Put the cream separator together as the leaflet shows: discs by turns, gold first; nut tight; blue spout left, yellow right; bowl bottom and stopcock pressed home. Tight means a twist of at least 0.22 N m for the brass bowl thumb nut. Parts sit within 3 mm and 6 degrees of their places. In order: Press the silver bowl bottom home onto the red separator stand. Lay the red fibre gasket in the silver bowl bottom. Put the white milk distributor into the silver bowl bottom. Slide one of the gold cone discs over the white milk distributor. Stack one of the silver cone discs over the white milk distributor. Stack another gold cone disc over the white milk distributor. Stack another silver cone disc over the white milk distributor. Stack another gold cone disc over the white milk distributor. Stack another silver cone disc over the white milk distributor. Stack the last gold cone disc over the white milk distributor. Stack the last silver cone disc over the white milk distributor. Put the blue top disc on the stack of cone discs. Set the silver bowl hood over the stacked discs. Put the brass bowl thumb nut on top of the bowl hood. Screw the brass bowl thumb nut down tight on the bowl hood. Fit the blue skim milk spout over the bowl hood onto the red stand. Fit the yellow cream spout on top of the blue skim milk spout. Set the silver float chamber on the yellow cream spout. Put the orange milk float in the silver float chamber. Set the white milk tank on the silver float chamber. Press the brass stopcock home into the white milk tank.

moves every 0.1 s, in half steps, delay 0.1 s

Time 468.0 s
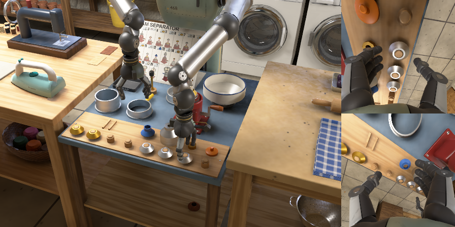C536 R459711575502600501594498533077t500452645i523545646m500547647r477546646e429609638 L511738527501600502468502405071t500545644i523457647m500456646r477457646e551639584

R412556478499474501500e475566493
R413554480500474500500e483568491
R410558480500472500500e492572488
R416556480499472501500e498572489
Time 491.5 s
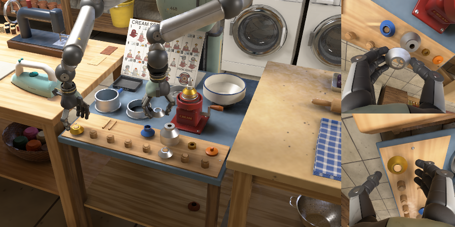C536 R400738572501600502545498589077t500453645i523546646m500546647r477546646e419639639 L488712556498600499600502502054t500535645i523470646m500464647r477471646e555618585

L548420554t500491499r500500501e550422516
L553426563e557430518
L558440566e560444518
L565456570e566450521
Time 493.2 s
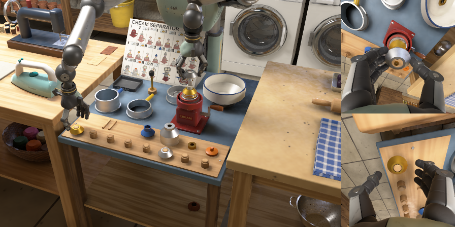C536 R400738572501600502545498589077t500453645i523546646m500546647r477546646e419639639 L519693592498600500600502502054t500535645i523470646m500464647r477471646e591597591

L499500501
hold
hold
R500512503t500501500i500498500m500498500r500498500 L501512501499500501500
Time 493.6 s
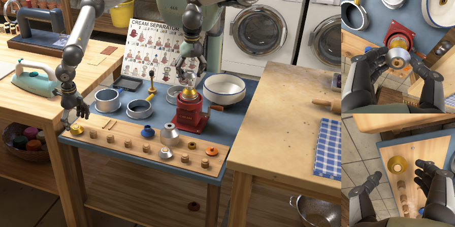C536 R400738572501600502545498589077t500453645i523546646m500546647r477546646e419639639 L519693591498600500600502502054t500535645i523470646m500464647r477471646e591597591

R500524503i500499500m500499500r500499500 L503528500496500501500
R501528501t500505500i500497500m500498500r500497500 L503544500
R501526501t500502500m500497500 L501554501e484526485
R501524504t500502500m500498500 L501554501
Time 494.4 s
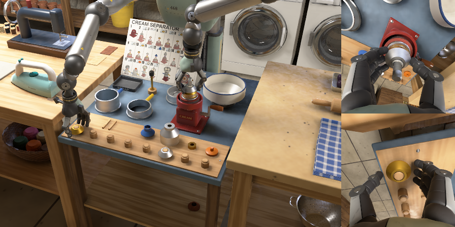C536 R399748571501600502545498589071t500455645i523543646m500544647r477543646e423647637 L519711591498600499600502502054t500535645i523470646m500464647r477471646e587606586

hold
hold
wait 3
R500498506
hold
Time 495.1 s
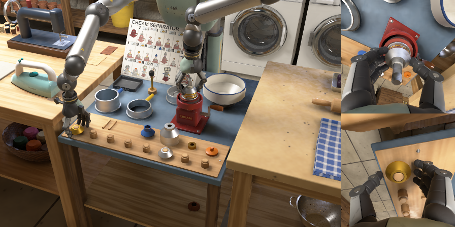C536 R399748571501600502545498589071t500455645i523543646m500544647r477543646e423647637 L519711591498600499600502502054t500535645i523470646m500464647r477471646e587606586

hold
hold
R504498504500498500500t500503500i500496500m500496500r500496500 L501500501t500495499i500501500m500506499r500501500
Rt500507500i500493500m500493500r500493500 L501502501t500499500i500501500m500501500r500501500
Rt500510500i500490500m500490500r500490500 Lt500501500i500499500m500499500r500499500
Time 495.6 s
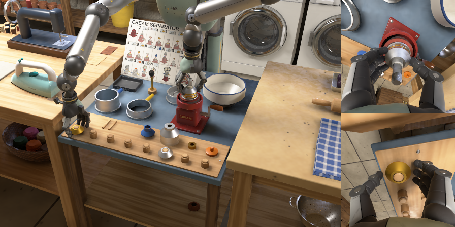C536 R400748571501600502544498590066t500458645i523540646m500541647r477540646e423647637 L519711591498600499600502502055t500536645i523470646m500463647r477471646e587607586

R501498504500502500500t500511500i500494500m500489500r500494500 Lt500501500
Rt500503500i500498500m500498500r500498500 Lt500501500i500498500m500499500r500498500
Rt500505499i500499500m500497500r500499500 Lt500501500i500498500m500499500r500498500
Rt500507499i500497500m500495499r500497500 Lt500505500i500495500m500495500r500494500
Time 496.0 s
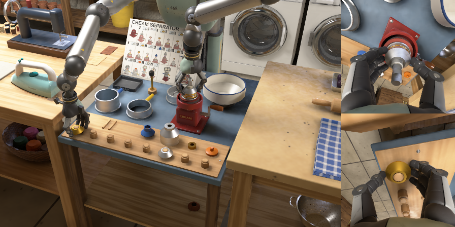C536 R399748571501600502545497589056t500463645i523534646m500537647r477534646e424647637 L519711591498600499600502502058t500537645i523468646m500462647r477470646e587607586

Lt500508500i500489500m500492500r500488500
Rt500509499i500496500m500492499r500495500 Lt500511500i500487500m500490500r500486500
R503494506i500496500m500491499 L500494503t500507500i500490500m500494500
R504478504m500490499 L500478503m500498500
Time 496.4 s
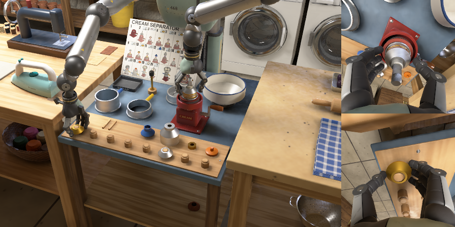C536 R400748571501600502545497589055t500465645i523531646m500537647r477530647e423647637 L519711591498600499600502502076t500546645i523456647m500453647r477456646e587607586

R505458506t500509498i500497499m500489498r500498499 L503460497m500501500
R522442509 L511452476500502500500t500501500
R543434511m500489499 L517456451500504500500e521478513
R565430514 L527472423501504499500e519486509
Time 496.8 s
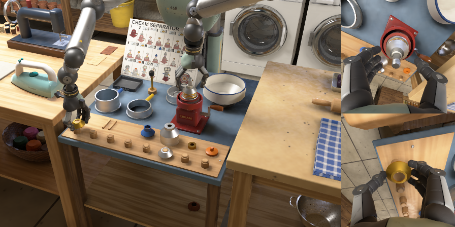C536 R403739572501600502545498589054t500465645i523530646m500537647r477529646e419641639 L520703587497600499600503501076t500547645i523455646m500453647r477455646e590603588

R580434516 L533492406501506499500
R586434516 L535502399499506499500
R586434516 L536502398499506499500
R586434516e508456500 L535500399499506499500
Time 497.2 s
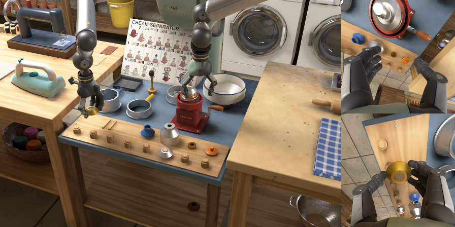C536 R422722575501600502545498589055t500465645i523530646m500537647r477529646e413626644 L528701563498600500600502496076t500547645i523455646m500453647r477455646e595603589

R586434516e517448498 L533500401499508499500
R586432516e526442495 L533500401499508499500e471506492
R586434516e530444494 L533500398499506499500e465516486
R586434516e534444493 L533500398499506499500e460528483
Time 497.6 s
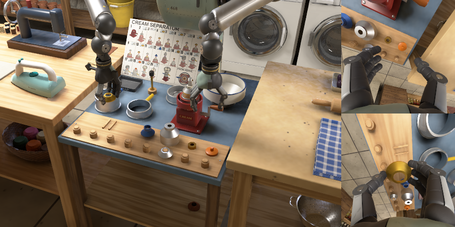C536 R441708579501600502545498589055t500465645i523530646m500537647r477529646e416614644 L535701541499600500600501491076t500547645i523455646m500453647r477455646e590605587

R586434516e538444494 L533502401500506500500
R586436516e544444495 L532500405499506499500
R586440516e547448495 L530498415499506499500
R593444518e547460492 L521498434499506499500
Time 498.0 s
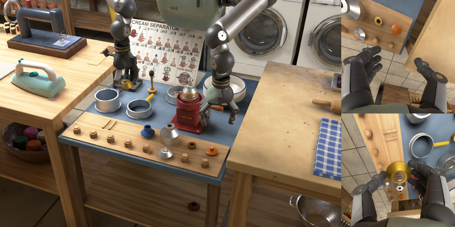C536 R460695582501600502545498589055t500465645i523530646m500537647r477529646e425601644 L542702519500600501599500486076t500547645i523455646m500453647r477455646e578611584

R596452518e547472489 L513498458e445540491
R597464519e556468489 L506498480
R601474518e561472487
R604484518499500499500
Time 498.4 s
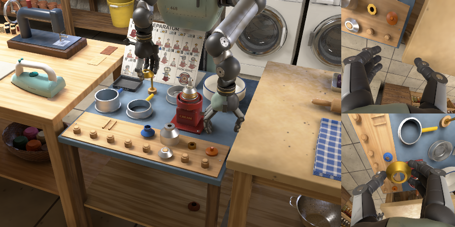C536 R481687585500600502545498589054t500465645i523530646m500537647r477529646e437594642 L544702513500600500599500485076t500547645i523455646m500453647r477455646e572615583

R604496521
R601508521
R603516519
R597522519
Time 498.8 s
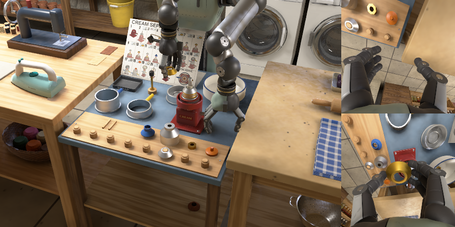C536 R504688589501600502545498589054t500465645i523530646m500537647r477529646e450595636 L544702513500600500599500485076t500547645i523455646m500453647r477455646e572615583

R588524519
R565518514
R541510509
R520504506
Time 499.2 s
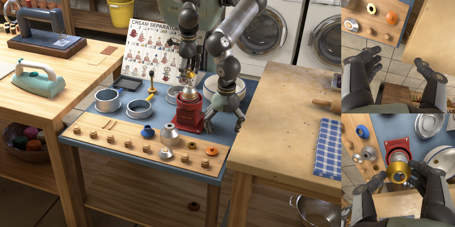C536 R520692591501600502545498589054t500465645i523530646m500537647r477529646e460599633 L544702513500600500599500485076t500547645i523455646m500453647r477455646e572615583

hold
hold
hold
hold
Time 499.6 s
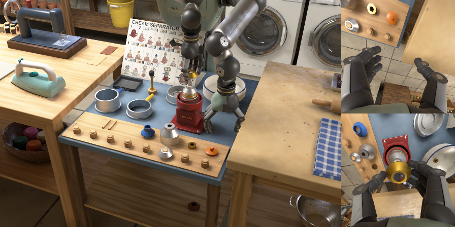C536 R520692592501600502545498589054t500465645i523530646m500537647r477529646e461599632 L544702513500600500599500485076t500547645i523455646m500453647r477455646e572615583

hold
R496498501 L500496506
L498496507
hold
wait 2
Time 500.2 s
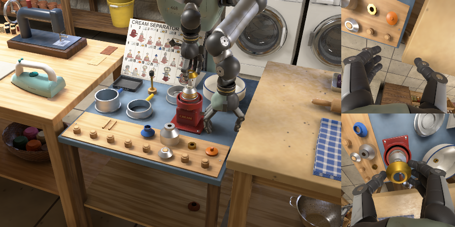C536 R520692591501600502545498589054t500465645i523530646m500537647r477529646e461599632 L544702513500600500599500485076t500547645i523455646m500453647r477455646e572615583

R497520500501500501500
R497542500503500500500
R499562501503500500500e509532486
R499568501
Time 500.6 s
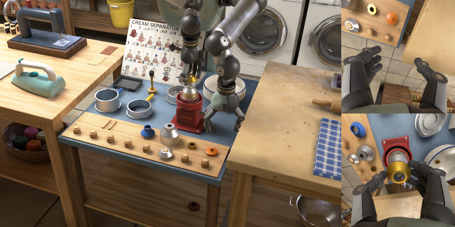C536 R520701591501600504545496589054t500465645i523530646m500537647r477529646e462604630 L544702513500600500599500485076t500547645i523455646m500453647r477455646e572615583

R497554503 L500498506
R498534504
R498516504
hold
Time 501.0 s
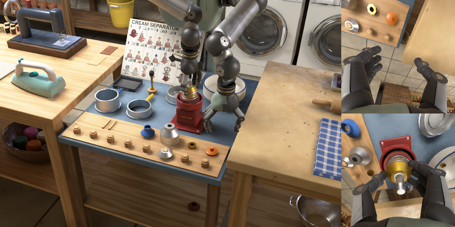C536 R520710591501600504545496589054t500465645i523530646m500537647r477529646e462609629 L544702513500600500599500485076t500547645i523455646m500453647r477455646e573615583

hold
R500498503
Rt500507499i500499500m500491499r500499500 Lt500499500i500502500m500501500r500502500
R500500503t500502500m500497500r500499500 Lt500501500i500501500m500499500r500501500
Rt500499500i500501500m500501500r500501500 Lt500497500i500502500m500501500r500502500
R499500501 Lt500499500
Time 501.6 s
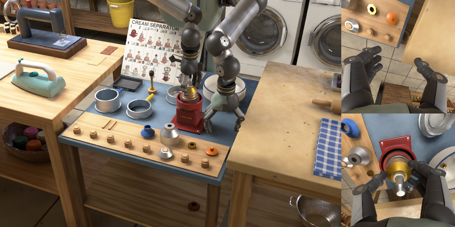C536 R520710591501600504545496589056t500464645i523530646m500537647r477530646e462609628 L544702513500600500599500485076t500547645i523455646m500453647r477456646e573615583

Rt500499500i500501500m500501500r500501500 Lt500501500i500501500m500499500r500501500
Ri500502500m500501500r500502500 Lt500497500i500502500m500502500r500503500
Rt500497500i500504500m500503500r500504500 Lt500499500i500501500m500501500r500501500
Rt500493500i500509500m500506500r500509500 Lt500499500m500500499
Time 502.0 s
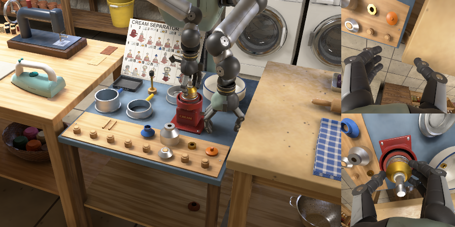C536 R520710591501600504545496589059t500463645i523532646m500539647r477531646e463609628 L544702514500600500599500485074t500546645i523457646m500454647r477457646e573615583

Rt500491500i500512501m500509500r500512501 Lt500496500i500502500m500502500r500502500
Rt500489500i500513501m500510500r500514501 Lt500499500i500500501m500503500r500499500
R498496504t500488500i500512500m500511500r500513500 Li500499500
R498478504t500488500i500512500m500511500r500512500 Li500499500
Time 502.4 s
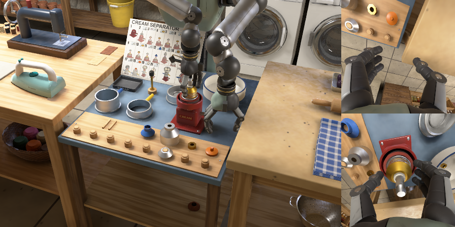C536 R520710591501600504545496589078t500454645i523545647m500549647r477545647e462609628 L544702513500600500599500485070t500544645i523457647m500456647r477458646e573615583

R496462504t500488500i500512500m500512500r500512500 L497500506
R476460512500506500500t500488500i500512500m500511500r500512500 L484508512
R450470519500514500500t500487499i500511499m500511499r500511499 L467520517
R423494528500520500500t500487499i500511499m500511499r500511499 L444536525
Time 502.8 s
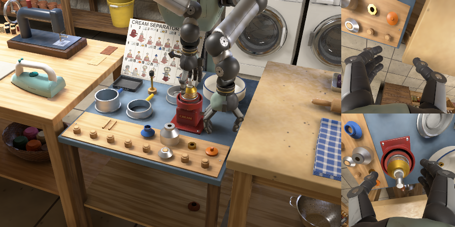C536 R518704592500600504546497588103t500442645i523558647m500562647r477558647e460605630 L543703514500600500599500485069t500544645i523457647m500457647r477457646e572615583

R405518533500524500500t500487500i500511500m500509500r500511500 L428548531
R402528536499526501500t500492501i500509500m500505500r500509500 L421552535499500501500
R402528536499526501500t500494500r500505500e414514525 L418556535500500503500
R405528536500526500500e420510531 L421556535
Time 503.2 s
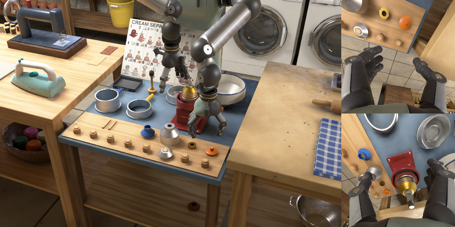C536 R496707599501600502563498578126t500427645i523573646m500574647r477573646e436607636 L526715521500600500599500485069t500544645i523457647m500457647r477457646e565623582

R405530536500526500500e418516535 L419554537
R401530537499526501500 L415556538
R402528536499526501500 L418554535499500501500
R401530537501526501500 L421554535
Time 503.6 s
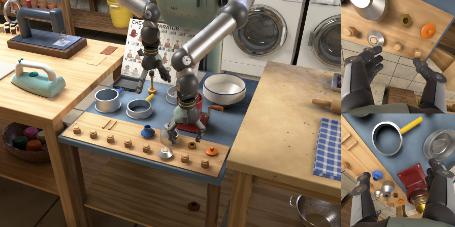C536 R475714606501600501577498564126t500424645i523574646m500574647r477574646e417611645 L508727528499600501599501485069t500544645i523457647m500457647r477457646e552632584

R404530538501526501500 L430548530
R407528535499524501500e437518556 L448536524
R404528535499524501500e441514560 L467524517500500503500
R404526535499526501500 L485510511
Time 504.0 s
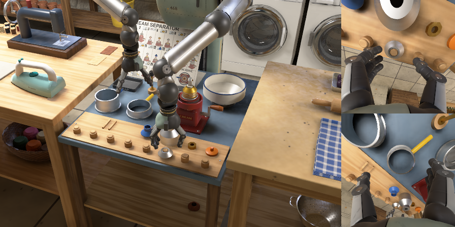C536 R454721614501600501588499548126t500424645i523574646m500574647r477574646e402615658 L494737534499600500599501485069t500544645i523457647m500457647r477457646e542640588

R407528535500526500500
R411528534500524500500
R417526531500522503500
R438518525500518503500
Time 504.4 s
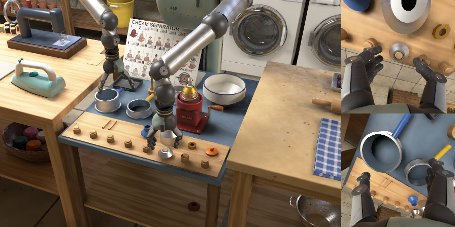C536 R433727621502600500595498530126t500424645i523574646m500574647r477574646e391620673 L492738534498600500599502485069t500544645i523457647m500457647r477457646e541640588

R463510516499512501500e480524532
R483504508e488522517
hold
hold
